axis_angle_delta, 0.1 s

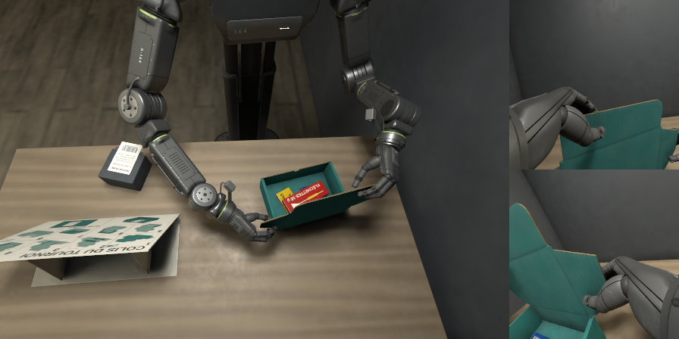R 577 -43 146, -7 90 -43, 99 11 7, 12, tips 13 28 105, 18 52 105, 4 53 105, -11 49 102, -23 51 92. L 557 159 295, 32 -67 -67, -93 -11 -34, 14, tips 13 -27 103, 17 -54 105, 3 -52 105, -11 -48 103, -23 -50 92. Base. Camera 718 -141 829, -41 11 -90, 16 99 4

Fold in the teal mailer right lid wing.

right position: 0.0 0.0 0.0; gripper: 0.4; thumb: 0.0 0.4 0.0; index: 0.0 -0.3 0.0; middle: 0.0 -0.5 0.0; ring: 0.0 -0.5 0.0; little: 0.0 -0.5 0.0
left position: 0.0 0.0 0.0; gripper: 1.5; thumb: 0.0 0.2 0.0; index: 0.0 -0.2 0.1; middle: 0.0 0.5 0.0; ring: 0.0 0.6 -0.1; little: 0.0 0.6 0.0
base: 0.0 0.0 0.0
